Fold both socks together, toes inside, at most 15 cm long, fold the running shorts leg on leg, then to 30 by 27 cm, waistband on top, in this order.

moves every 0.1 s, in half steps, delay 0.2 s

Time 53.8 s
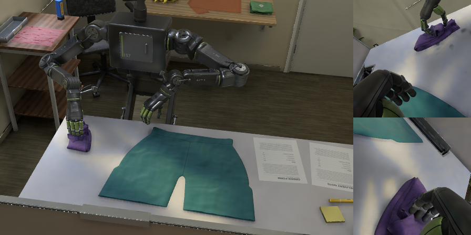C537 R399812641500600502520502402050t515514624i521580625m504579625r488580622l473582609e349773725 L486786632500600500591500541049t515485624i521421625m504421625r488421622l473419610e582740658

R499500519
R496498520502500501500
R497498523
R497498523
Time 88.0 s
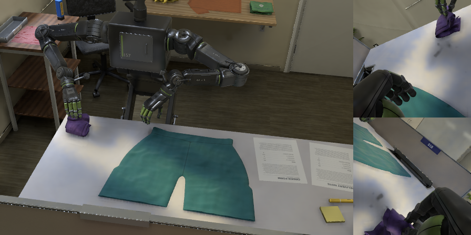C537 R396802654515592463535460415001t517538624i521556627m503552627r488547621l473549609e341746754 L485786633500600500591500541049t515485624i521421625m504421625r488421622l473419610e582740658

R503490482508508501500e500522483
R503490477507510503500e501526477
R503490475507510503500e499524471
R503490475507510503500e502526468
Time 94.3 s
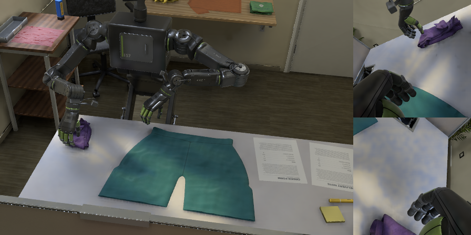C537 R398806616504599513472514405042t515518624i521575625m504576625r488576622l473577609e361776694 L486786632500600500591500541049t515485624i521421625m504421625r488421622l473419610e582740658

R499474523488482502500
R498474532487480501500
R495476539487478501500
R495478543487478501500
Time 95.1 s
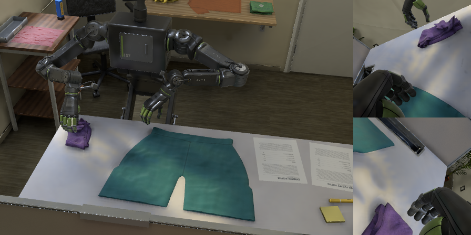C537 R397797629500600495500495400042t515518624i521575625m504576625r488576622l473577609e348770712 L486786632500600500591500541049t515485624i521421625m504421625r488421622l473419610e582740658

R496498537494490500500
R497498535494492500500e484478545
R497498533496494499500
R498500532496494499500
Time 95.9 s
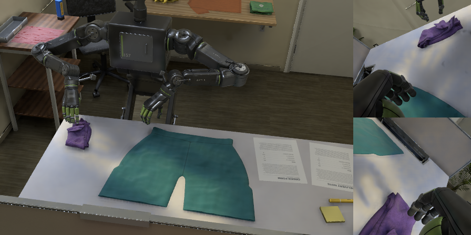C537 R396797644502599487512487402042t515518624i521575625m504576625r488576622l473577609e340758730 L485786632500600500591500541049t515485624i521421625m504421625r488421622l473419610e582740658

R500498517
hold
R501498503
hold
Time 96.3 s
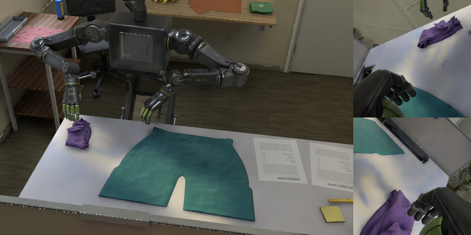C537 R396797647502599486513486402042t515518624i521575625m504576625r488576622l473577609e339754733 L485786633500600500591500541049t515485624i521421625m504421625r488421622l473419610e582740658

hold
Lt516486500i500486500m500512501r500514500l499513500
Lt520472497i500484499m500516497r499519496l499519500
Lt518471495i501479497m500519493r500519494l500519499
Lt514481495i502479495m501519491r501518492l504517496
Lt512492496i502480494m501517490r502517491l506516495
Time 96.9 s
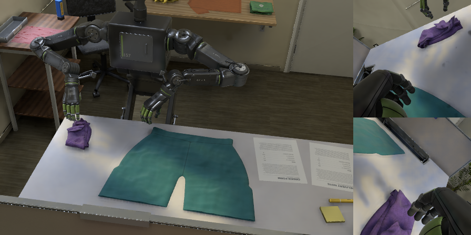C537 R396797647502599487513486402042t515518624i521575625m504576625r488576622l473577609e339754733 L485786632500600500591500541030t532466624i521407625m504435623r487437619l471435610e582740658

Lt510497497i502480491m501516488r502516489l506515493
Lt510499497i502481489m500514487r502514488l506514492
Lt509499497i502482488m501513486r502513487l505511492
Lt509499496i501486489m500509487r502511487l504507493
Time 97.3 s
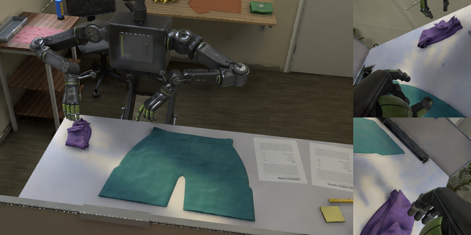C537 R396797647502599487513486402042t515518624i521575625m504576625r488576622l473577609e339754733 L485786632500600500591500541020t549453618i524376614m505460607r490461605l479458601e582740658

Lt509499496i501492493m500505490r501507489l502504494
Lm500501492r500503491l502502495
Lm500500493r500501493l502502495
Lm500499494r500500494l503501495
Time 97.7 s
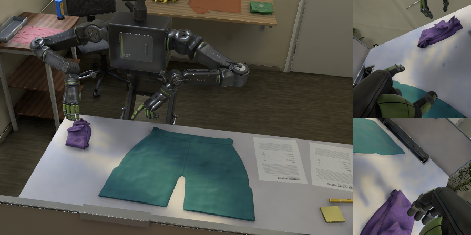C537 R396797647502599487513486402042t515518624i521575625m504576625r488576622l473577609e339754733 L485786632500600500591500541022t559452613i526362603m505469593r491471592l481466593e582740658

Lm500499494r500499494l503501495
Lm500499495r500499494l502501495
L502498501r500499494l502501495
Ll502501495
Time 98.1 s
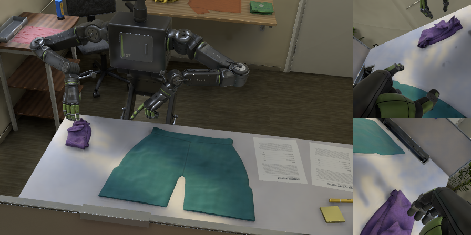C537 R396797647502599487513486402042t515518624i521575625m504576625r488576622l473577609e339754733 L485786632500600500591500541023t561452613i526362603m506467584r491471582l481468587e582740658

Ll502500495
L500500500l502500495
Lt500499500l502500495
R500500496502500501500t500504500i500499500m500499500r500496500l500497500 L496500505l501500495
R501500487504504501500t501518497i500492499m500495499 L488500513500502500500t499498499l501500495
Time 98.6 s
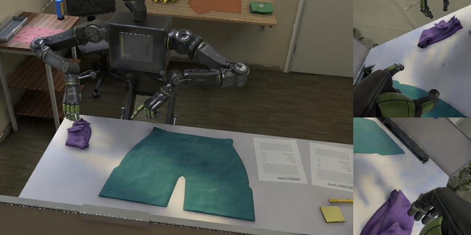C537 R396797647502599487513486402042t515518624i521575625m504576625r488576622l473577609e339754733 L486786632500600500591500541023t561452613i526362603m506467582r492470578l481468580e582740658

R504498480506506502500t500506499i500497500m500498500 L480502518500506500500l502499495
R504498474508508501500t501518495i500490498m500493498l500499500 L477504521500506500500l502499495
R504498469510508502500t499493502i500501501m500499501 L473506524499506502500t499499499
R505498467510510502500m500500501 L468506526499506502500
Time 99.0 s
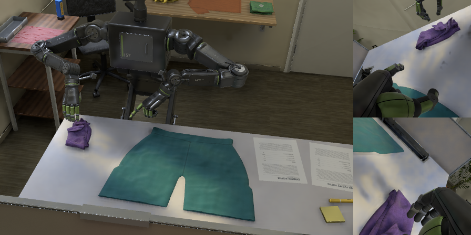C537 R396797643501600491509491401024t516531622i521569624m504571625r488572622l473575609e342761727 L482787636500600500592500539021t560450612i526362603m506467582r492470578l481468574e579742656

R507498466511510500500m500502501 L465506529499506502500
R506498464511510500500 L461508532499508502500t500499500
R505498465511512500500 L459510533499508502500
R505498467511512500500 L457512532499508502500
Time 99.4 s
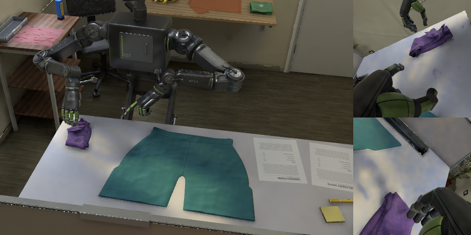C537 R397797636500600498502498400033t515523625i521571626m504571625r488572622l472574609e347768715 L475788641499600500594502535020t559449611i526362603m506467582r492470578l481468572e574746651

R505498467511512500500 L455512531498508499500
R506498470511512500500 L454514533498508499500
R505500472509512499500 L452516533499506502500
R503502471509512499500e526512461 L451516532499506502500
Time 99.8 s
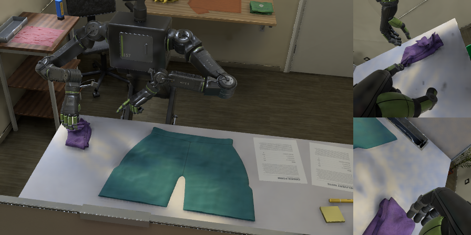C537 R398797628501600508492508401034t514523625i521571626m504572625r488572622l472574609e352771704 L464791649498600499596502528019t559449611i526362603m506467582r492470578l481468572e563752645

R503506471508512501500 L449516531499508502500
R502508473508512501500 L448518528499508502500
R503510475507512499500 L448518528500506500500e438524483
R503512477507512499500 L446518526500506500500e437520485
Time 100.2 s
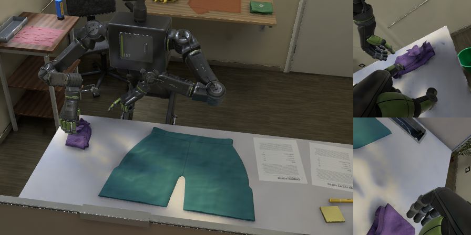C537 R398799622502599515482515403034t514523625i521571626m504572625r488572622l472574609e358773695 L453796655497600499597503523019t559449611i526362603m506467582r492470578l481468572e551759641

R504512480505510498500 L445518523499506502500
R503512486504508500500 L443520522499506502500
R502510490504506500500 L442520522500506500500
R500508494 L441520519500506500500
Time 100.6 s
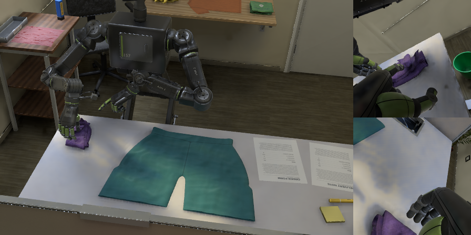C537 R399802617505598519475520405034t514523625i521571626m504572625r488572622l472574609e361774691 L440800660497600499598503518019t559449611i526362603m506467582r492470578l481468572e537765639

R501508498 L443520518500506500500
R500508500500500500500 L448522518499504502500
R500506500 L455524516499504502500
R502506501502500501500 L462524513
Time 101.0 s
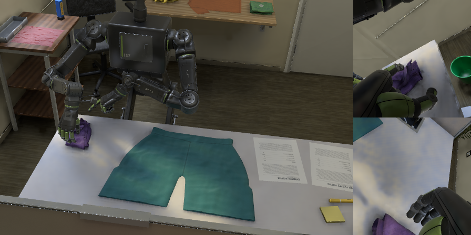C537 R399804616506598521474521406034t514523625i521571626m504572625r488572622l472574609e362774690 L429804664497600500599503515019t559449611i526362603m506467582r492470578l481468572e523769640

R503506499 L468524509
R503504499 L476526505
R502504501 L483528504
R501504503 L488528502
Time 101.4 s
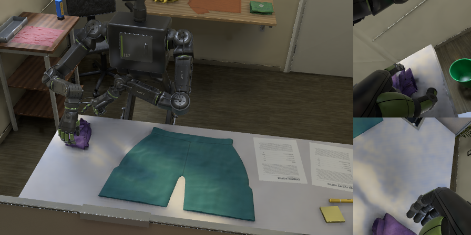C537 R399806616506597522474522406034t514523625i521571626m504572625r488572622l472574609e362775690 L420810666497600500599503513019t559449611i526362603m506467582r492470578l481468572e516772642

R501502503 L491528501e494506504
R502502501 L496528500
L499520497
hold
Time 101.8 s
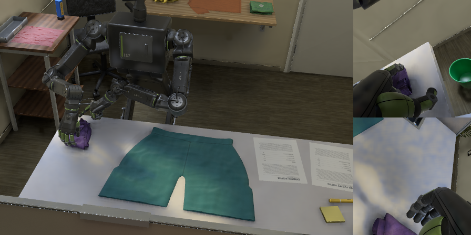C537 R399807616506597522474522406034t514523625i521571626m504572625r488572622l472574609e362775691 L417818666497600500599503513019t559449611i526362603m506467582r492470578l481468572e515774644

L502500501
hold
hold
hold
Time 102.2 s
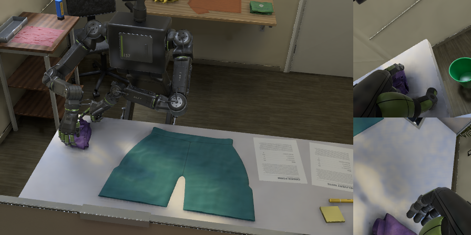C537 R399807616506597522474522406034t514523625i521571626m504572625r488572622l472574609e362775691 L417819666496600500599504513019t559449611i526362603m506467582r492470578l481468572e515775644

hold
R504498501
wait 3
L501498496
L503498493
L503496488
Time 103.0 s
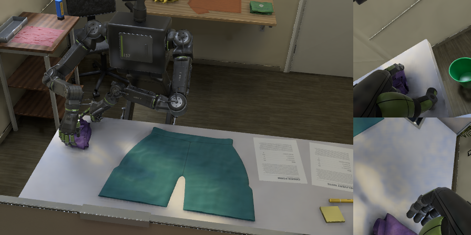C537 R399807616506597522474522406034t514523625i521571626m504572625r488572622l472574609e363775691 L417819666496600500599504513019t559449611i526362603m506467582r492470578l481468572e515775644

L503496486
L504496484
L502498484
L503498482
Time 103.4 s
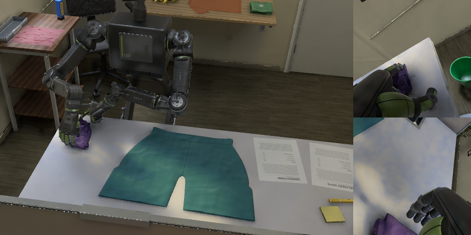C537 R399807616506597522474522406034t514523625i521571626m504572625r488572622l472574609e363775691 L417819663497600500599503513019t559449611i526362603m506467582r492470578l481468572e516773643

L503498482
L504496480
L504496480
L506496479
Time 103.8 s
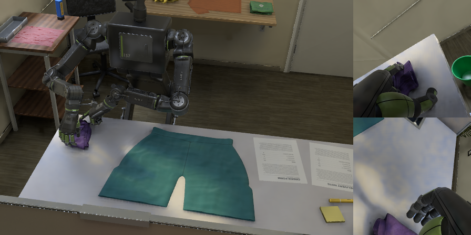C537 R399807616506597522474522406034t514523625i521571626m504572625r488572622l472574609e362775691 L417819659497600500599504513019t559449611i526362603m506467582r492470578l481468572e517772642

L506494479
L506494481
L503494482
L503494482
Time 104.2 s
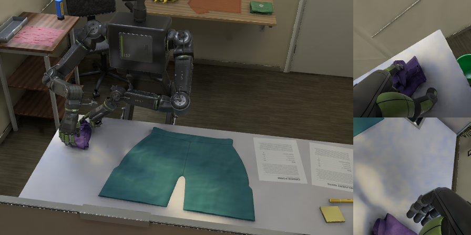C537 R399807616506597522474522406034t514523625i521571626m504572625r488572622l472574609e362775691 L418818654497600500599503513019t559449611i526362603m506467582r492470578l481468572e519770641

L505496483
L504498484
L503500488
L502502490
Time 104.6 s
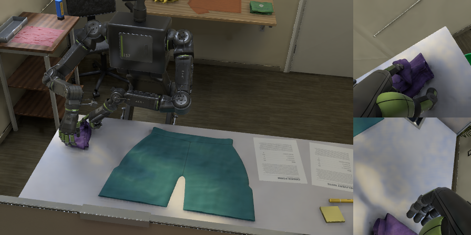C537 R399807616506597522474522406034t514523625i521571626m504572625r488572622l472574609e362775691 L419818650497600499599503513019t559449611i526362603m506467582r492470578l481468572e520769640

L503502493
L503500497
L503498499
hold
